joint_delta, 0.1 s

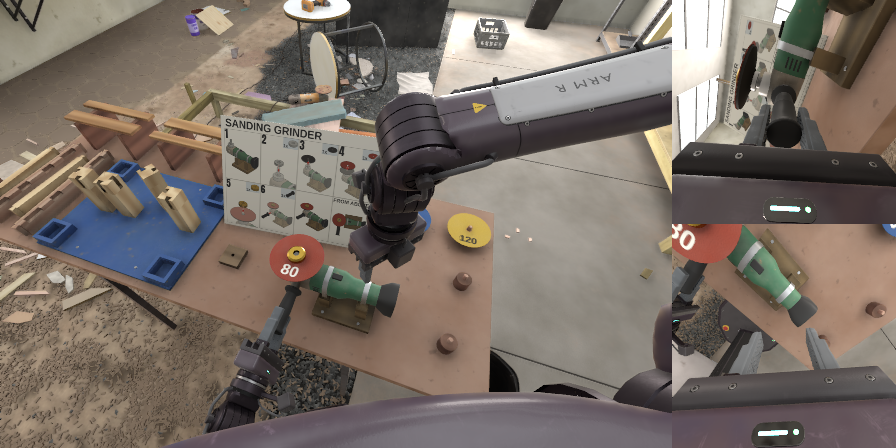R joints 116 38 -116 127 -71 11 154, 371 -132 249, 0 -1 -100, 37 -93 1, 52. L joints 3 42 -86 96 61 13 -43, 372 67 86, 88 -47 0, -10 -19 -98, 32. Torso joints 820. Base. Camera 128 -12 723, 59 -10 -80, -16 -99 0

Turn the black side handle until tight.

R500500500501500500501500 L522496467492528488241493 B500500500
